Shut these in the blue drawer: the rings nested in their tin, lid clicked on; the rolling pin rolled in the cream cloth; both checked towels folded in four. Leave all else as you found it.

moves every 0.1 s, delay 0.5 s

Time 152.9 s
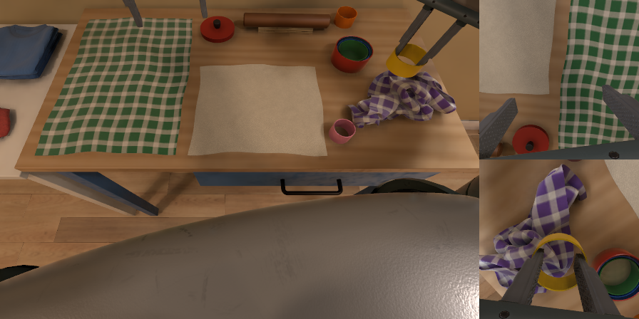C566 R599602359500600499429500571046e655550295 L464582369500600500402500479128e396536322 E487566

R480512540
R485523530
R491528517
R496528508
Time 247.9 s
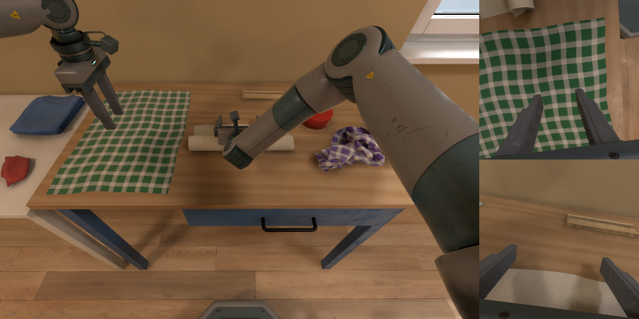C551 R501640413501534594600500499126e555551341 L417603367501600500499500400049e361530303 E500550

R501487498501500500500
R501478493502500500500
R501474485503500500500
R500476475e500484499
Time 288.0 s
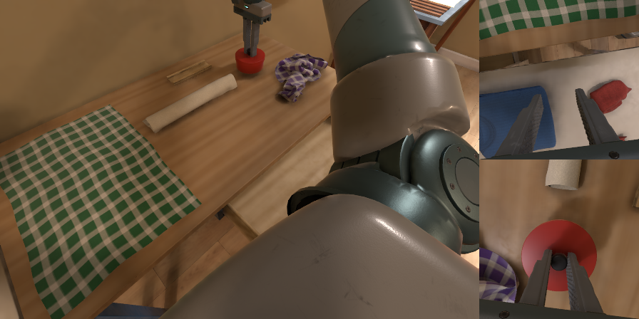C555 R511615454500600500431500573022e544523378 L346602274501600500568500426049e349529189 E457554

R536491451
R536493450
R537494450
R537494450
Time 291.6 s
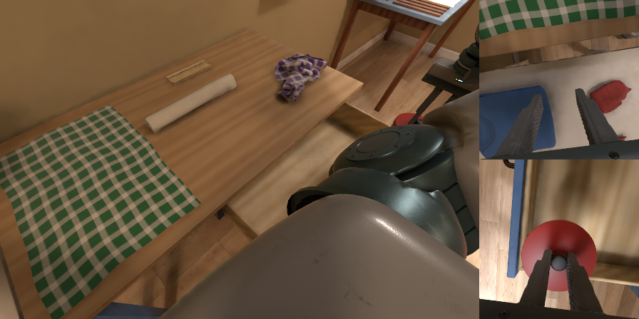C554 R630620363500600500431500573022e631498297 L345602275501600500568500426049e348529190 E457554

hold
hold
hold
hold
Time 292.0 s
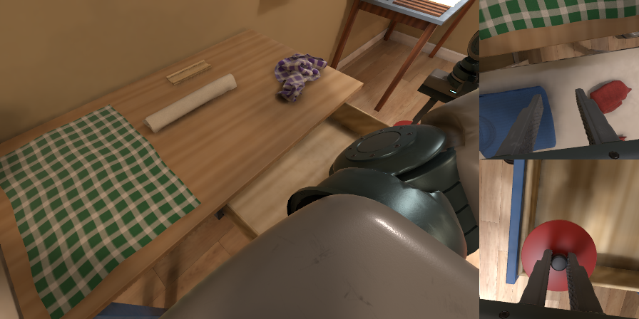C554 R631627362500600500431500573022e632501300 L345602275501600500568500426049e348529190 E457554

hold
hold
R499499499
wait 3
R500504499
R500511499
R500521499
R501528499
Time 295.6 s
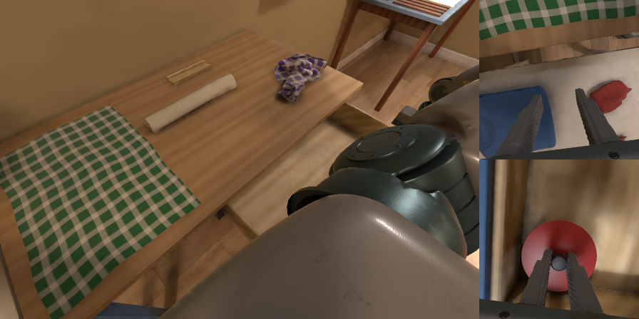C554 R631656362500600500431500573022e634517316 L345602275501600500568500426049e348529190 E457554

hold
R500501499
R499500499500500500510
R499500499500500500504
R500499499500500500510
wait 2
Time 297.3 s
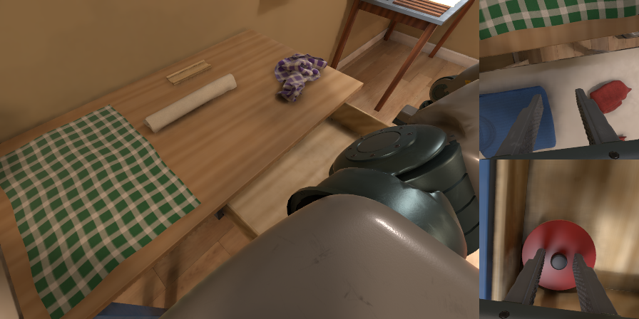C555 R631653362500600500431500573042e634514314 L345602275500600500568500426049e348529190 E457554

R479445505
R477448506500500501506
R480456505
R484467504
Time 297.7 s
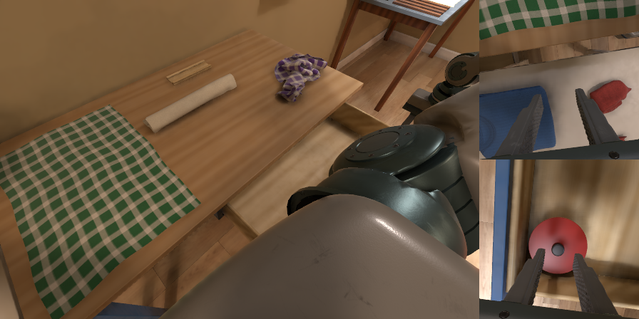C554 R630637363500600500431500573056e632504305 L345602275500600500568500426049e348529190 E457554

R490480502
hold
hold
hold
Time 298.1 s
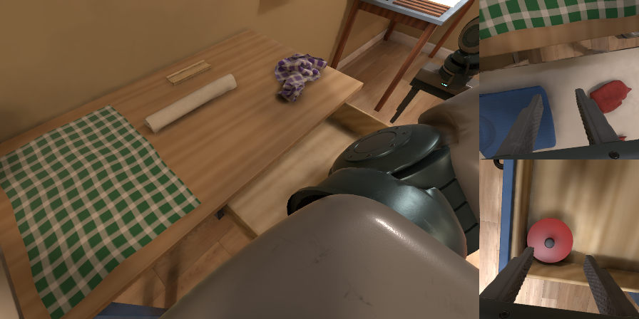C554 R623619365501600500431500573075e629495300 L345602275500600500568500426049e348529190 E457554

hold
R500500499
R496502499499501501500e502503502
R490505499498501502500e505509504
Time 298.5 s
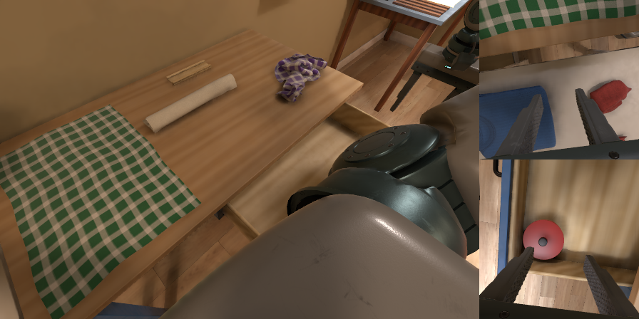C554 R620613366500600500431500573075e628493299 L345602275501600500568500426049e348529190 E457554

R480509499497501503500e508515507
R471512499496501505500e511522511
R461515499494502506500e513529515
R452516498493502507500e514536519
R444516499491501508500e515543523
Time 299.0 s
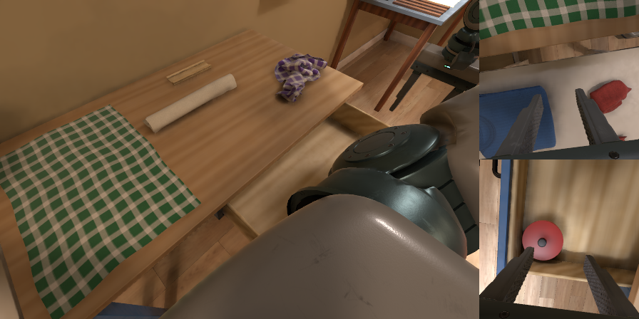C554 R619613366499600500432500573075e628493299 L345602275501600500568500426049e348529190 E457554

R437514499491500507500e513548528
R432510500491500507500e510552533
R428506500491499505500e506555538
R427500501492498504500e501557542
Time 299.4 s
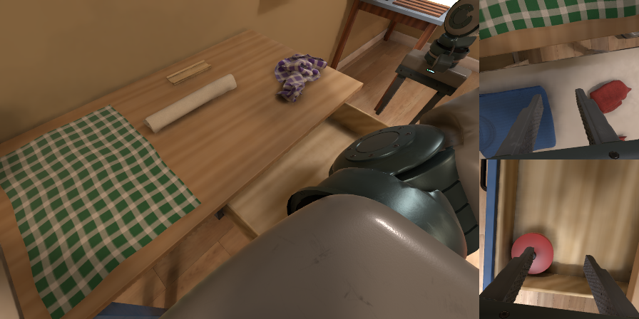C554 R609617366494600495433500574075e631500301 L345602275501600500568500426049e348529190 E457554

R426494501493497502500e496556545
R428487502495497500500e489553548
R431481504497497498500e483549550
R435475505500497497500e476543551
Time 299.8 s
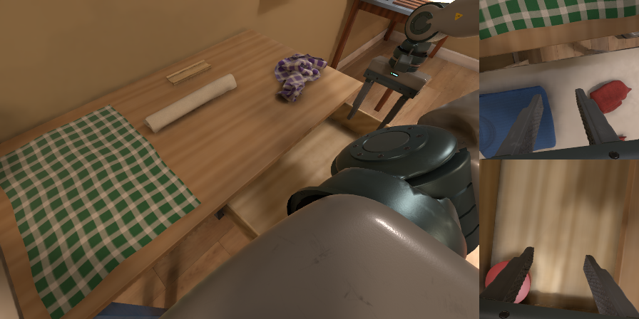C554 R589622366486598484433502575075e635514309 L345602275501600500568500426049e348529190 E457554

R439470506502497496500e473538550
R444467506505498495500e467532550
R450464507507498494500e464526549
R456463508509499494500
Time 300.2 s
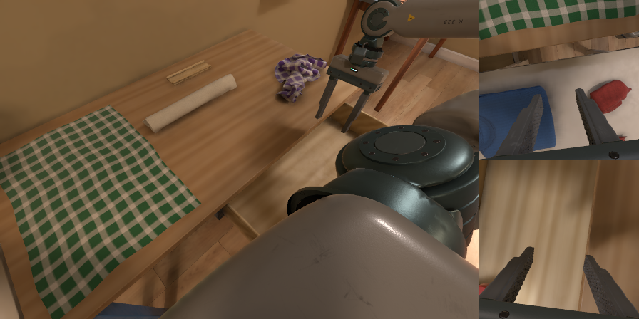C554 R565621367485596476431507572075e635532323 L345602275501600500568500426049e348529190 E457554

R461463508510500495500
R466464507510501495500
R472466506510501496500
R477469505510501497500
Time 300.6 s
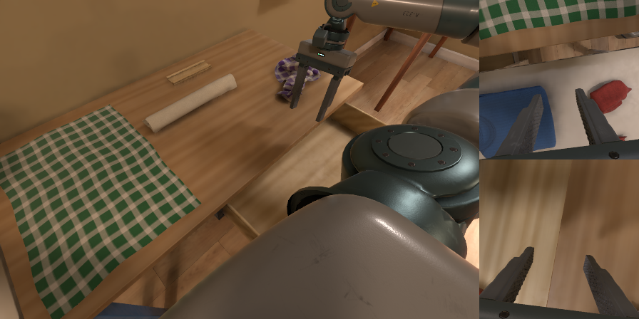C555 R544610369492598480429509570075e625547343 L346602275501600500568500426049e348529190 E457554

R482473504508502498500
R486479503507502498500
R491485502e485498511
Re491498506
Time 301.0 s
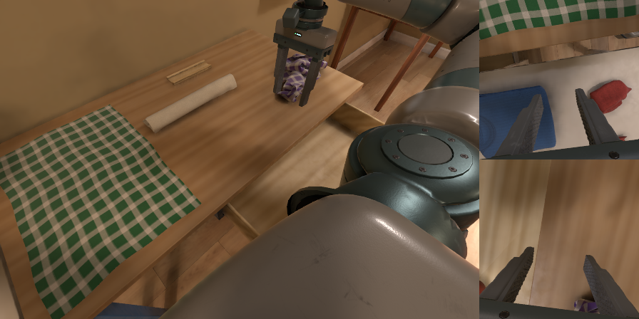C555 R532598372497600491430505571075e614550355 L346602275501600500568500426049e348529190 E457554

hold
R500498499501500500500
hold
hold
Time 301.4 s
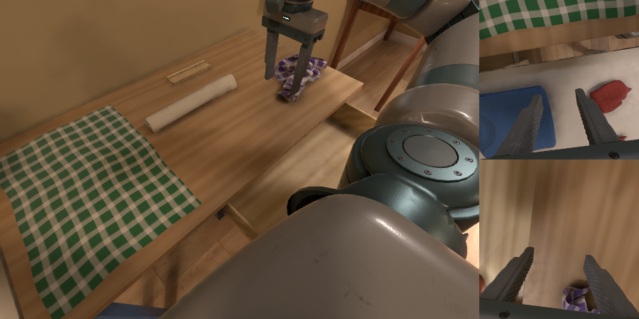C555 R527591374500600499432501573075e607551361 L346602275501600500568500426049e348529190 E457554

R496500500
R491500502
R481502507
R472503511
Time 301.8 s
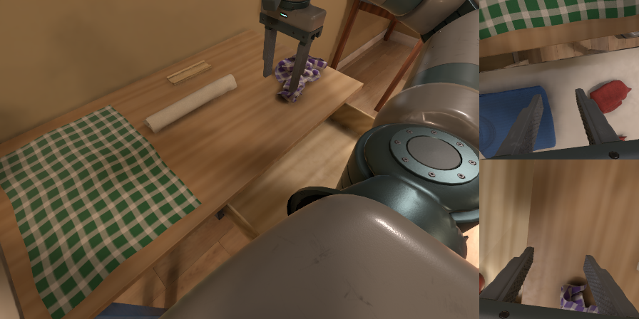C555 R527590374500600500432500573075e606551361 L346602275501600500568500426049e348529190 E457554

R461504516e460503525 Le500501502
R453505519e453503527
R447504521
R445505522
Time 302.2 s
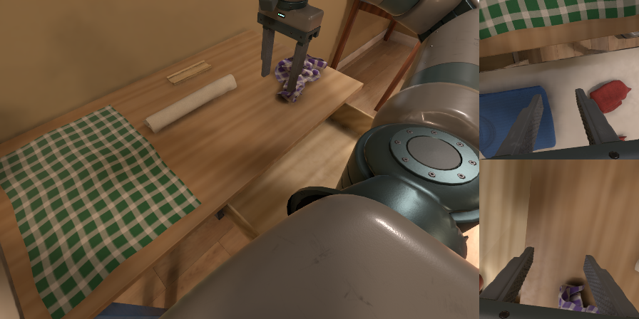C555 R524591375500600500432500573075e604551363 L346602275501600500568500426049e348529190 E457554

R445505522e446500523 Le500500501
R445505523501500500503e447496519
R445505523e447493517 Le500500502
R445505523e448488514
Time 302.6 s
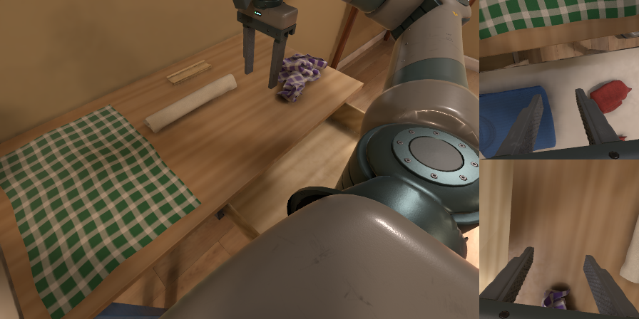C555 R510592381500600499432501573075e590552371 L346602275500600500568500426049e349529190 E457554

R445505523e447490512
R446505523501500501500e446493510
R446507523e445499508
R448511522e446503506
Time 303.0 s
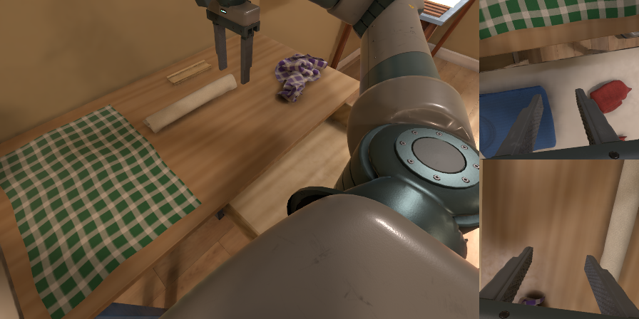C555 R495594388501600499432501573078e577552376 L346602275501600500568500426049e349529189 E457554

R455523519e453509504
R465534515e465515502
R478541509e479517501
R490541504e490519500
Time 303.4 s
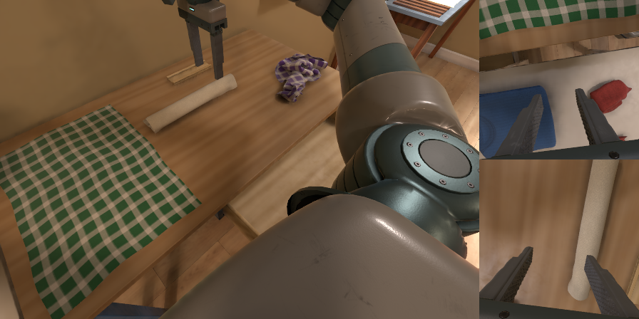C555 R475596396501600499432501573078e556549382 L346602275500600500568500426049e349529189 E457554

R497532502
R500523500
R501513500
hold
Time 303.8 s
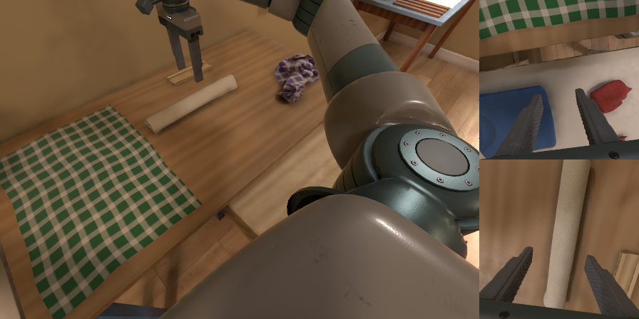C555 R462606402501600499432501573078e544552383 L346602274501600500568500426049e349529189 E457554

hold
hold
L501499499
hold
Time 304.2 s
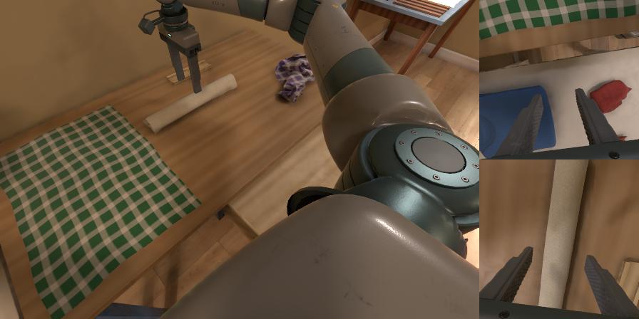C555 R461615402500600500432500573078e543556382 L346602274501600500568500426049e349529189 E457554

hold
R501499499
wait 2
R501503499
R501508499500500500496
R501514499
R501519499500500500497
R501523499
R501524499500500500497
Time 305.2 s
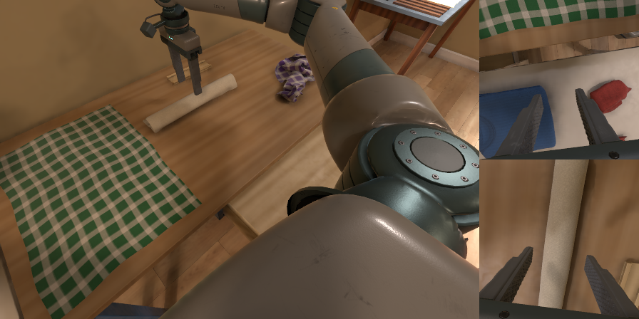C555 R461615403500600500432500573078e544556382 L346602274501600500568500426049e349529189 E457554

R501524500
R501524500
R501521499
R501516499
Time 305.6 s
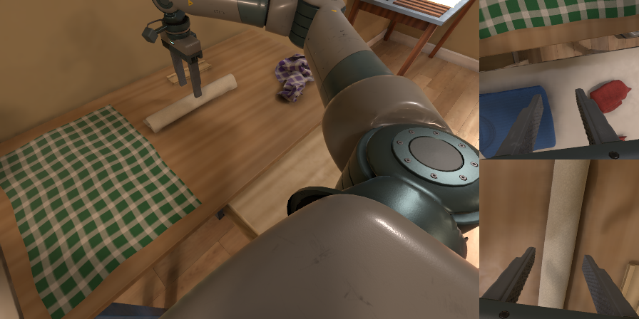C555 R461620402500600500432500573071e544559382 L346602274501600500568500426049e349529189 E457554

R501509499
R501504499500500500497
R501501499500500500497
R501500499500500500493
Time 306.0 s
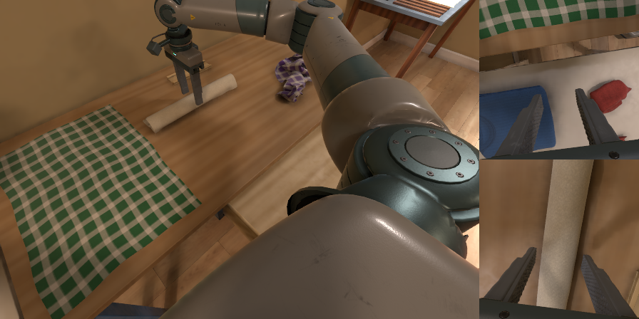C555 R461628403500600500432501573068e544563382 L346602274501600500568500426049e349529189 E457554

hold
R501499500500500501492
hold
hold
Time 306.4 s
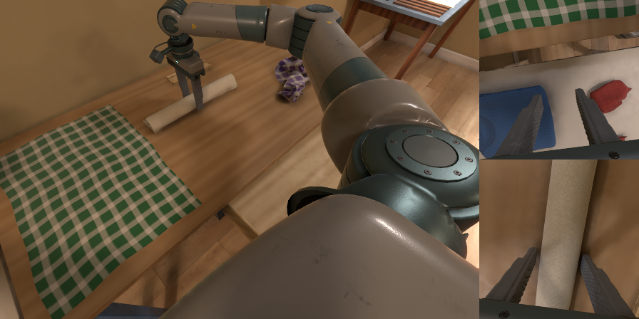C555 R461632402500600500432501573065e544564382 L346602274501600500568500426049e349529189 E457554

hold
R500499499501500500490
R500499499501500500490
hold
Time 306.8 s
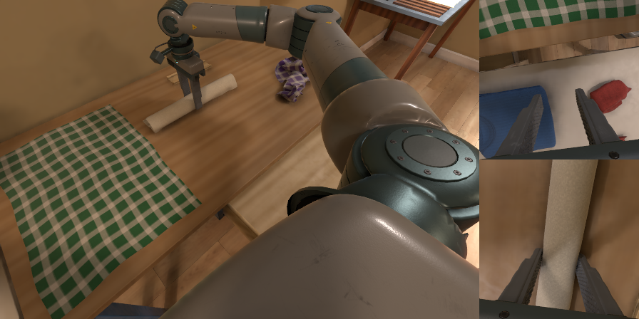C555 R461632402500600500432501573050e544564382 L346602274501600500568500426049e349529189 E457554

hold
hold
R500499499500500500490
hold
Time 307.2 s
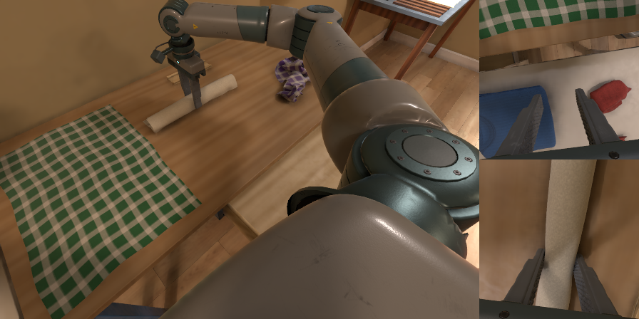C555 R461632403500600500432500573043e545564382 L346602274501600500568500426049e349529189 E457554

R501499499500500500490
hold
R501499499
hold
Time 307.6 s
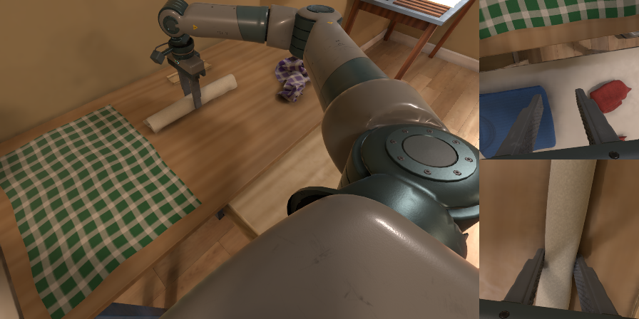C555 R461632403500600500432500573042e545564382 L346602274501600500568500426049e349529189 E457554

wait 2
R501496499 L503499502
R501492499 L505499506
R502485499 L510499514
R504478499 L515500522
R509473497 L520500529
R515470496 L523500534500500500497
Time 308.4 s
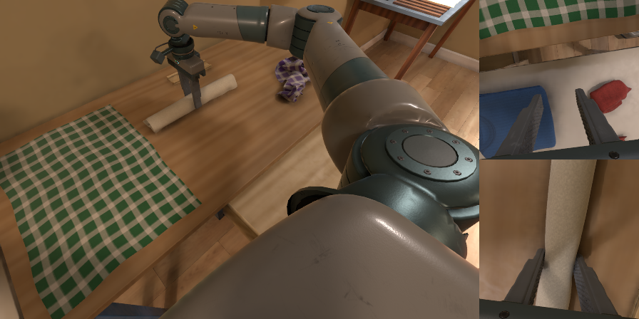C555 R461632403500600500432500573042e545564382 L346602274501600500568500426049e349529189 E457554

R520470494 L525500537
R525472493 L525500538e505495544
R528477491 L526500539
R531482489 L526499539
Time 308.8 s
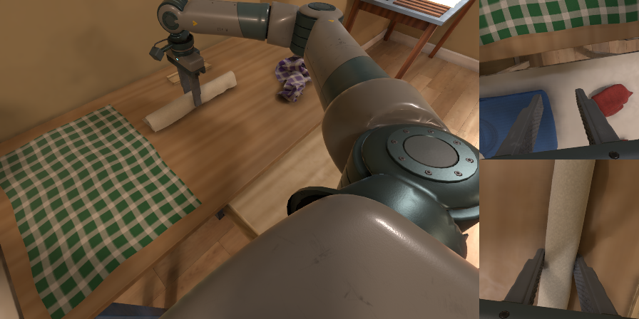C555 R462627402500600500432500573042e546562382 L349602279501600500568500426049e349528195 E457554

R531486487 L525499539
R532489486 L525500539
R532492485 L525500538501499500500
R533493484 L525500538
